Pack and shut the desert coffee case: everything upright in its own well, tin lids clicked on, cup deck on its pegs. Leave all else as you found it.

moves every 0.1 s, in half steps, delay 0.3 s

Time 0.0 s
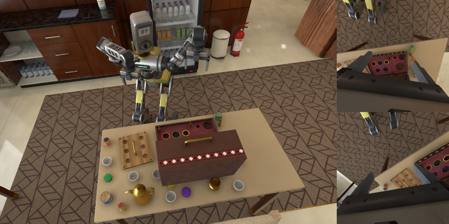C550 R435707476500600500597500476110e389666530 L531683482500600500597500476110e539662545

hold
R500496500 L500498500
R500490500e500490500 L500490500e500490500
R500478500e500476500 L500478500e500478500
R500468500e500466500 L500468500e501466501
R500460500e500460500 L500460500e500460500
R500452500e503458500 L500450500e497456497
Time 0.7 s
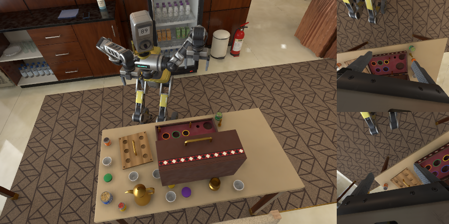C550 R435704476500600500597500476110e389664530 L531680482500600500597500476110e539660545

R500448500e503458500 L500448500e496456496
R500452500e503458500 L500452500e496456498
R500458500e500458500 L500458500e497458500
R500462500e499460499 L500462500e501460501
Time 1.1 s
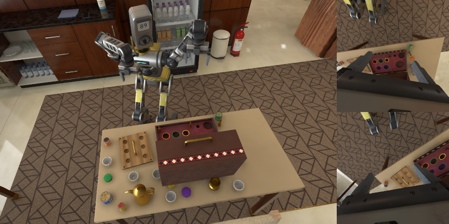C550 R435694476500600500597500476110e390655530 L531670482500600500597500476110e538651544

R500460500e499460499 L500462500e503460500
R500458500e500458500 L500458500e500458500
R500460500e500458500 L500460500e500458500
R500460500e500458500 L500460500e500460500
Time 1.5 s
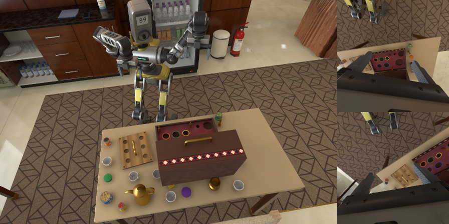C550 R435685476500600500597500476110e390646530 L531661482500600500597500476110e538642544

R500458500e500460500 L500458500e500458500
R500460500e500458500 L500460500e500460500
R500460500e500460500 L500460500e500460500
R500460500e500460500 L500460500e500460500
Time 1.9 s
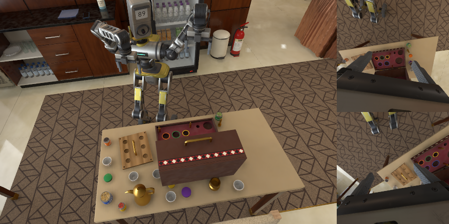C550 R435676476500600500597500476110e390637530 L531652482500600500597500476110e538633544

R500460500e500460500 L500460500e500460500
R500462500e500460500 L500462500e501460501
R500460500e500460500 L500460500e500460500
R500460500e500460500 L500460500e501460501
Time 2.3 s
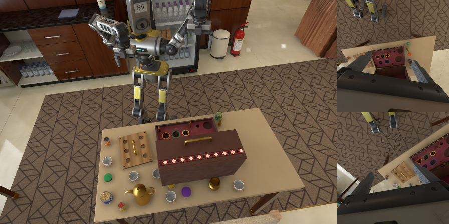C550 R435667476500600500597500476110e390628530 L531643482500600500597500476110e538624544

R500460500e500460500 L500460500e500460500
R500462500e500460500 L500462500e501460501
R500470500e497460500 L500470500e506462503
R500480500e496468498 L500480500e507472504
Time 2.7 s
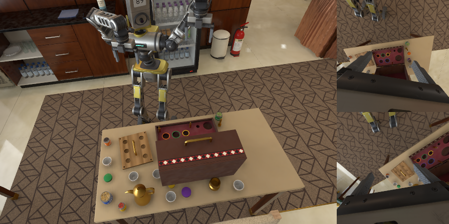C550 R435659476500600500597500476110e390620530 L531635482500600500597500476110e538615544

hold
hold
hold
hold
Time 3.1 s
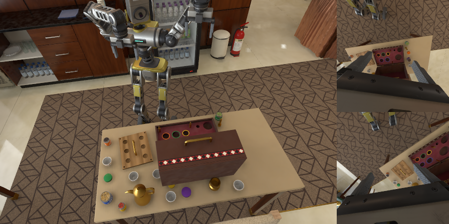C550 R435654476500600500597500476110e389613530 L531630482500600500597500476110e539609545

hold
B500500503
B500500510
B500500518
B500500526
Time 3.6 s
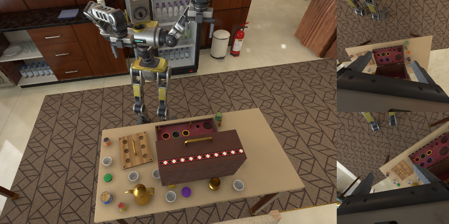C550 R435654476500600500597500476110e389614530 L531630482500600500597500476110e539610545

L501500501 B500500534
R503500500 B500500541
B500500548
L501500501 B500500554
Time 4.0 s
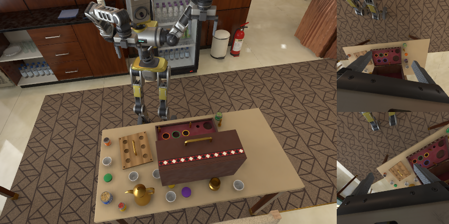C550 R441654476500600500598500482110e392614528 L536630487500600500598500482110e540609550

B500500559
L501498501 B500500565
B500500570
L501500501 B500500574
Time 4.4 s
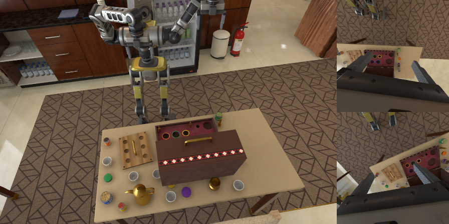C550 R459654476500600500600500499110e402614518 L551630505500600500600500499110e544610568

B500500577
B500500580
B500500582
B500500583
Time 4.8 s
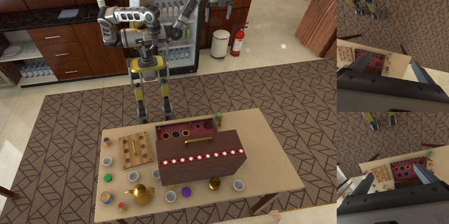C550 R481654482500600500598500521110e416614510 L564630529500600500598500521110e543610589

B500500584
B500500584
B500500583
B500500581
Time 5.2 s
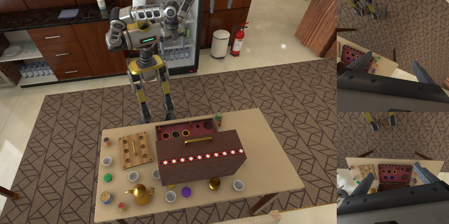C550 R503654493500600500589500545110e433614504 L572630560500600500589500545110e537610613

B500500578
B500500575
B500500571
B500500567
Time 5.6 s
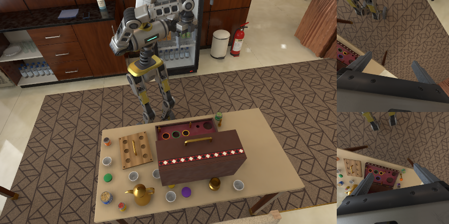C550 R522654509500600500576500565110e451614503 L572630591500600500576500565110e525610634

B500500561
B500500556
B500500549
B500500543
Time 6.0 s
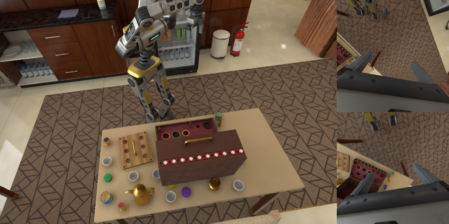C550 R534654526500600500561500579110e466614506 L567630617500600500561500579110e512610649

L500500497 B500500536
B500500529
B500500520
R500500497 L501500499 B500500512
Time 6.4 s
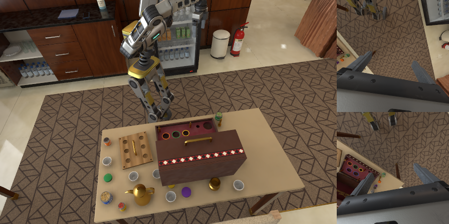C550 R540654538500600500550500587110e475614509 L560630632500600500550500587110e502610657

B501500505
B508500501
B520500500
B535500500
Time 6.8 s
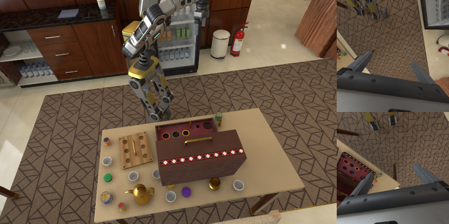C550 R541654542500600500546500589110e478614510 L558630637500600500546500589110e499610659

L507502496 B547500500
B556500500
R501500499 B560500500
B560500500
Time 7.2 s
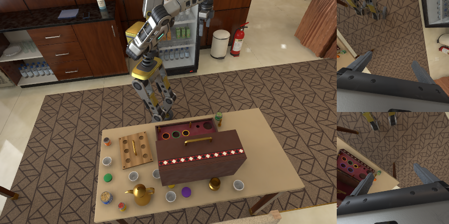C550 R553654536500600500546500589110e490614504 L570630631500600500546500589110e510610653

B556500500
B547500500
B536500500
B522500500
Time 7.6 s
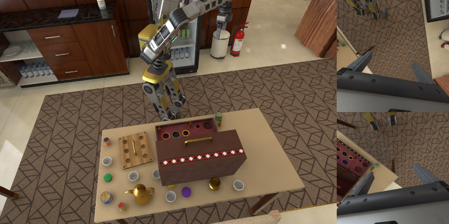C550 R576654524500600500546500589110e513614492 L593630618500600500546500589110e533610641

B509500499
B501500494
B500500485
B503500475
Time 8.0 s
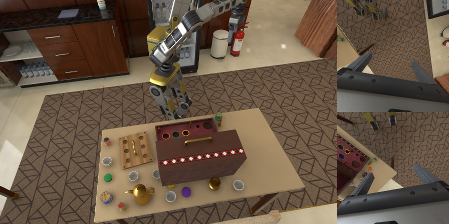C550 R586654518500600500546500589110e522614487 L603630613500600500546500589110e543610636

L504500496 B505500465
R502502496 B506500455
L500500497 B507500447
B509499440
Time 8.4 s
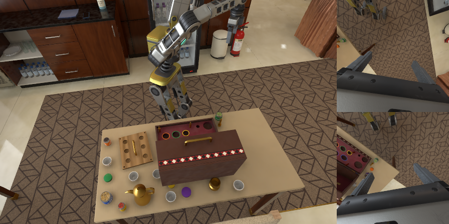C550 R584654512500600500552500585110e518614485 L607630605500600500552500585110e549609631

B509499434
B510499428
B510500424
B510500421
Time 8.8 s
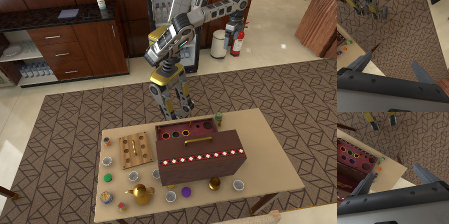C550 R577654494500600500567500575110e508614479 L617630581500600500566500575110e565609618

B510499420
R499500499 B510499420
B510499421
B510499423
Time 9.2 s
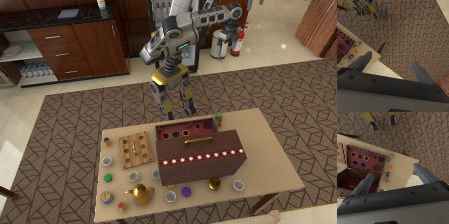C550 R565654473500600500582500557110e494614474 L624630549500600500582500557110e582609596

L500500500 B510499427
B509500432
B508500438
R501498501 B507500446
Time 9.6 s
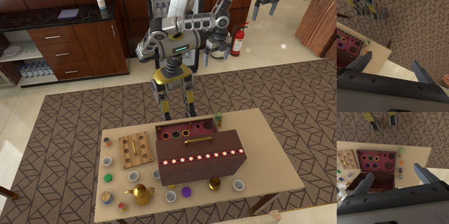C550 R547654455500600500593500537110e479614473 L623630515500600500593500537110e593609571

B506500454
R501500501 L501500501 B504500463
B503499472
L501500504 B502499482
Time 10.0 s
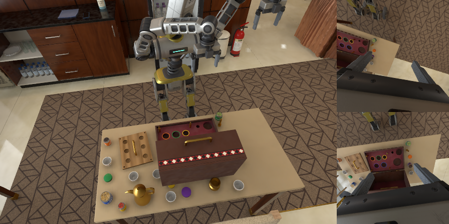C550 R533654445500600500598500520110e469614474 L617630492500600500598500520110e597609552

R501500501
hold
hold
hold
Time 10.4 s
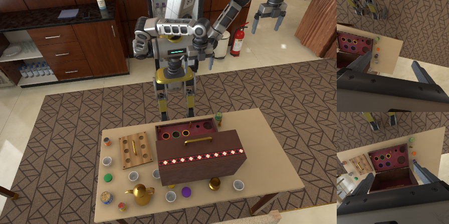C550 R527654443500600500599500515110e465614475 L614630484500600500599500515110e598609546

hold
hold
hold
L501500501497502500500
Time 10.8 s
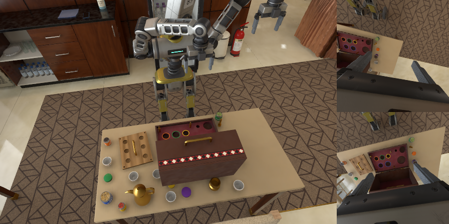C550 R528654443500600500599500515110e465614475 L614630485500600500599500515110e598610546

L500498503497504500500
L500496506494508500500e497500511
L500496506492510500500
L500494508490514498500e498502521
L500494508487516498500
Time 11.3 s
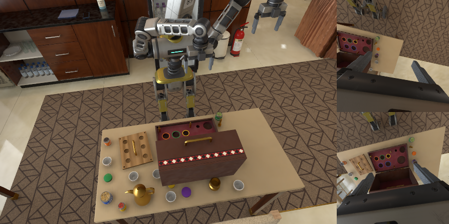C550 R528654443500600500599500515110e465614475 L614630485500600499599500513110e598610547

L500494508484518498500e496506531
L501494510484520498500e493506534
L501492513483524497500e496508537
L500490514479526495500e498514541
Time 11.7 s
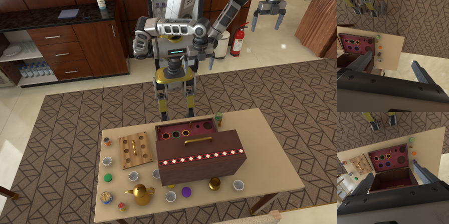C550 R528654443500600500599500515110e465614475 L614629487500599490600500502110e597611553

L500490517478528494500e496518545
L498490516476530492500e497520547
L498490516475532491500e497524549
L497490517471532489500e497528552
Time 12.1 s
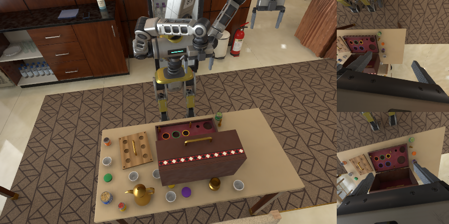C550 R528654443500600500599500515110e465614475 L614627490500597475599496484110e596614562

L497490517469534488500e499534554
L495490518469536485500e499536554
L495490518468536481500e497542552
L498492516465534478500e500550552
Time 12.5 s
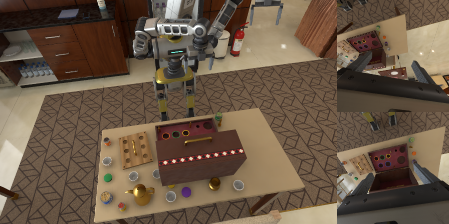C550 R528654443500600500599500515110e465614475 L614625493499590456591483463110e596620573

L525508501465518475500e513558543
L564532475472494477500e530562526
L585546453476478481500e542558507
L579542441476476481500e545554495
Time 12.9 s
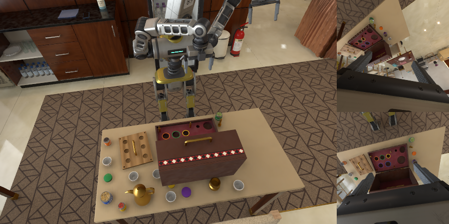C550 R528654443500600500599500515110e465614475 L614623496498576435575459449110e597631584

L564532437475480477500e544552491
L547520430470486474500e543550484
L527508424465492472500e542550480
L505494421461500471500e542552474
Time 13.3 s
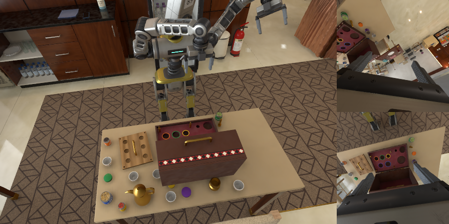C550 R528654443500600500599500515110e465614475 L630632486519562423572439468110e606643584

L478478419460508469500e543550467
L458466418457518466500e542546457
L444456418453524465500e541544453
L431448422451530463500e541542442
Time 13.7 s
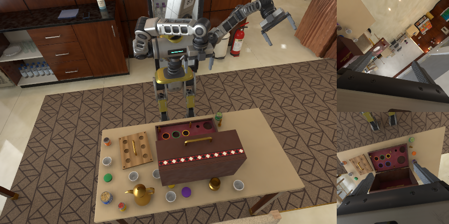C550 R528654443500600500599500515110e465614475 L634632470531534411558419489110e616654578

L423442427453534459500e541542430
L431440428452534455500e539538416
L443446422453530451500e535532403
L440458419456526445500e530522395
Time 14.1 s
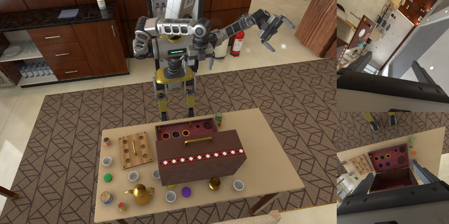C550 R528654443500600500599500515110e465613475 L621622452516495401534406511110e625663565

L421472420458524441500
L396486425461524435500
L373504430465526431500
L354520440466528427500
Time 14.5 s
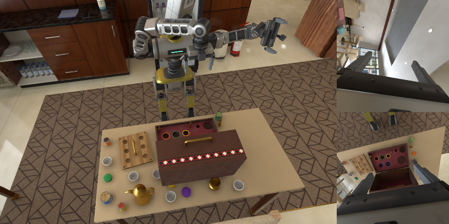C550 R528654443500600500599500515110e465614475 L609613438490465407507406535110e630668549

L340540451465530423500
L335566460468532420500
L341586472471534417500e468458411
L353598485472534416500e464448424
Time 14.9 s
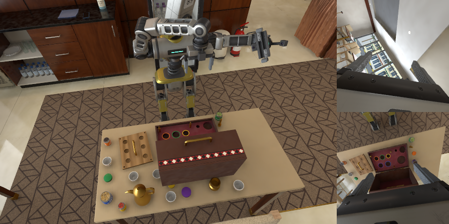C550 R528654443500600500599500515110e465614475 L577614421446458427469430564110e630666520

L377600495475532416500e459444434
L410590498477526420500e459440448
L443574499479520426500e461436465
L469564499482516429500e461432476
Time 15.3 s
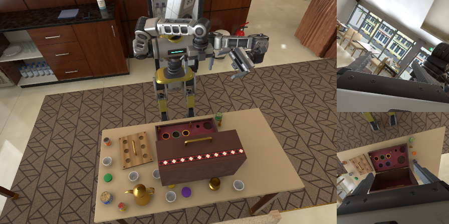C550 R528654443500600500599500515110e465614475 L544633416413490452456471585110e622656503

L490560496483514430500e459430486
L507554490486510433500e459434492
L523546489488506435500e460438496
L536538491490506438500e462442500
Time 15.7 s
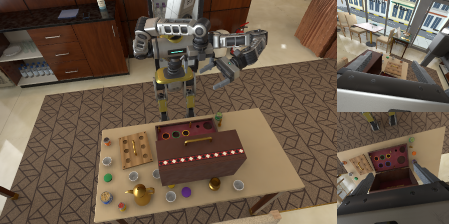C550 R528654443500600500599500515110e465614475 L533649415413534464464508593110e614642497

L541534497493506438500e462446503
L545536504496506438500e460450505
L549536511499506438500e460454507
L552530514502506441500e463460508
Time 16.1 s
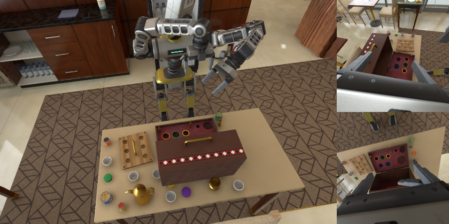C550 R528654443500600500599500515110e465614475 L537657413432564464477528593110e608633497

L552520514504504446500e466464508
L551512513503502453500e472470508
L546504511502502462500e476476509
L539500509504500469500e479480507
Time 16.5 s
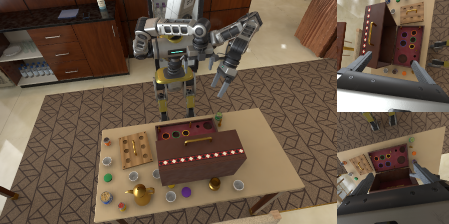C550 R528654443500600500599500515110e465614475 L549665416470589466499535594110e598621498

L531498506502500476500e483484505
L521498505500500483500
L513498502502500490500
hold
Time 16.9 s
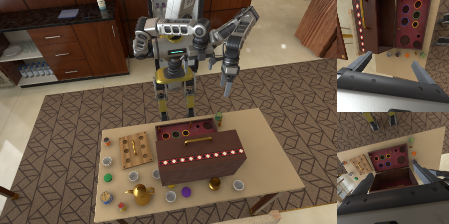C550 R528654443500600500599500515110e465614475 L559666418495595468509532594110e593617500

L500502500
hold
hold
R500500500500500500460 L503504503500496503500
